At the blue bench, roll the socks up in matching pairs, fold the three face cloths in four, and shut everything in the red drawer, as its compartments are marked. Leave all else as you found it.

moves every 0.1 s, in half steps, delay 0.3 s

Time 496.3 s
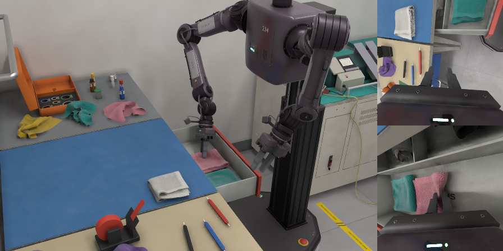C530 R518764637493586450462544582010e502651724 L562714545452587487579550537032e597584522

R500496504498500499540
R501496503498500499540
R501496503500500500527
R499484506
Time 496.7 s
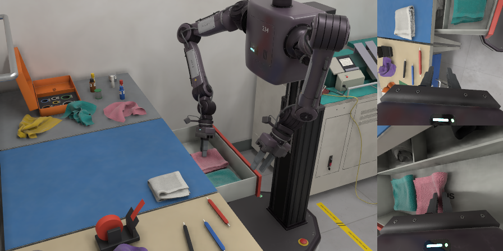C530 R517763638493586450462544582027e503650725 L562714545452587487579550537032e597584522

R496466509
R495448511e499464526
R496436509e500458529
R494426499503498499500e500458524
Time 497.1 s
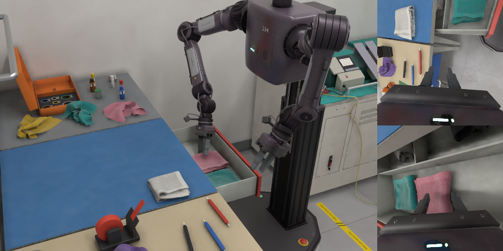C530 R517759639493586450462544582054e503648728 L562714545452587487579550537032e597584522

R489418486507498499496e494460513
R483412474508498497500e486460498
R480412468508496497493e479462484
R480430471508496497500
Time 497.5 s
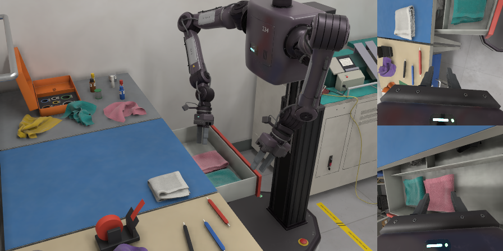C530 R515743639494588452462542582054e503638733 L562714546452587486579550537032e597584522

R486450478508498497500
R493474490
hold
R502498501
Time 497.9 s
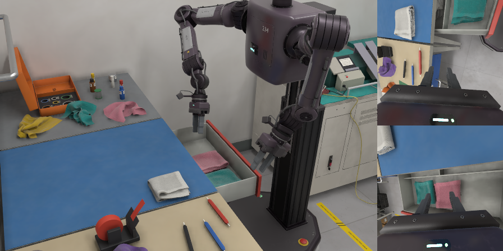C530 R511728632497590457461538584047e498632729 L562714545452587487579550537032e597584522

hold
R499498497
R492494479502500501500
R484490455504500500500
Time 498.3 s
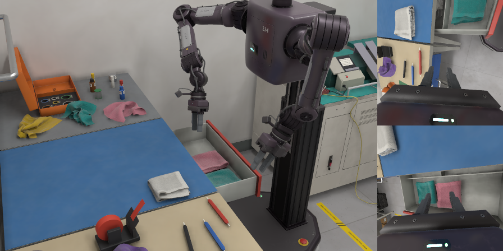C530 R510726632497591458461538584047e498631729 L562714546452587487579550537032e597584522

R477486436504498500500
R473482426504498500500e464494417
R470478418e469492410
R467478414504500502500e475494407
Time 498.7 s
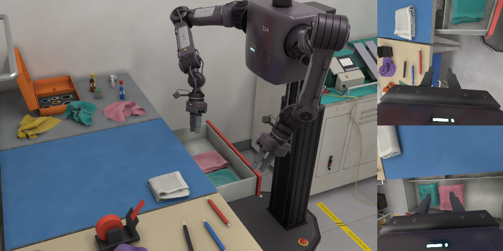C530 R507725623497592460461536585047e493632719 L562714546452587486579550537032e597584522

R466480411504500502500e482494401
R465482411504500500500
R465486415
R463492419504500502500
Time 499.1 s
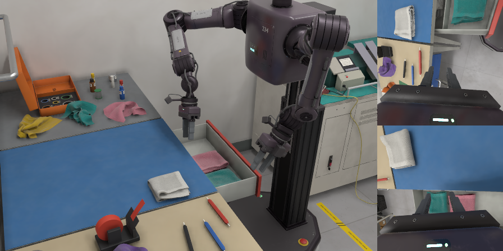C530 R499720604497593463460533586047e487630698 L562714545452587487579550537032e597584522

R460498420504500502500
R459504419504500502500e516500406
R456512420505500503500e524500401
R457516422505500504500e532502403
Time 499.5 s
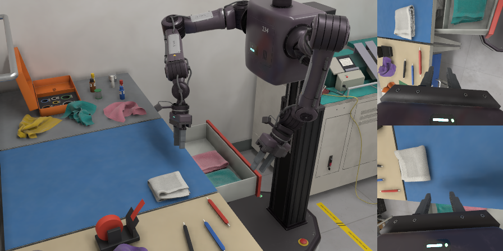C530 R491719584497594466460530587047e487630679 L562714545452587487579550537032e597584522

R464520437505500504500
R471522453505500504500
R483530474
R493534488
